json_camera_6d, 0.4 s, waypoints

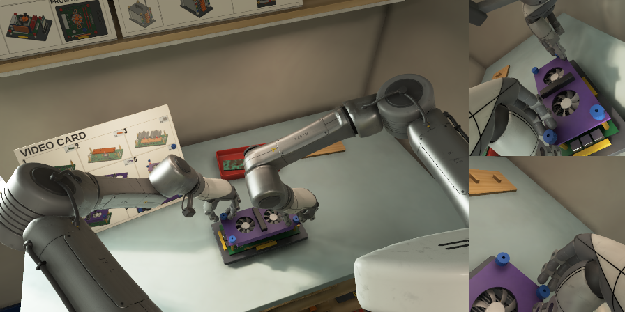R 166 169 985, 3 70 71, 91 -32 27, 24, tips 15 30 135, 26 71 135, 6 70 135, -11 43 70. L -33 164 999, 3 71 71, -91 31 -28, 22, tips 15 -32 134, 26 -70 135, 7 -70 135, -11 -44 67. Base. Camera 1734, -3 -70 -72
{"right": {"position": [0.166, 0.169, 0.985], "rotation": [-0.419, -0.640, 0.644, 0.908, -0.318, 0.273], "gripper": 0.024, "thumb": [0.015, 0.030, 0.135], "index": [0.026, 0.071, 0.135], "middle": [0.006, 0.070, 0.135], "ring": [-0.011, 0.043, 0.070]}, "left": {"position": [-0.033, 0.164, 0.999], "rotation": [0.416, 0.636, -0.651, -0.909, 0.311, -0.277], "gripper": 0.022, "thumb": [0.015, -0.032, 0.134], "index": [0.026, -0.070, 0.135], "middle": [0.007, -0.070, 0.135], "ring": [-0.011, -0.044, 0.067]}, "base": [0.000, 0.000, 0.000]}

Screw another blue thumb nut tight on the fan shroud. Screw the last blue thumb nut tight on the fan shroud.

{"right": {"position": [0.168, 0.169, 0.985], "rotation": [-0.983, -0.107, 0.150, 0.181, -0.707, 0.683], "gripper": 0.024, "thumb": [0.015, 0.030, 0.134], "index": [0.026, 0.071, 0.136], "middle": [0.006, 0.070, 0.136], "ring": [-0.011, 0.043, 0.071]}, "left": {"position": [-0.027, 0.162, 0.999], "rotation": [0.983, 0.106, -0.153, -0.182, 0.710, -0.680], "gripper": 0.024, "thumb": [0.015, -0.030, 0.134], "index": [0.026, -0.070, 0.135], "middle": [0.007, -0.071, 0.135], "ring": [-0.011, -0.043, 0.071]}, "base": [0.000, 0.000, 0.000]}
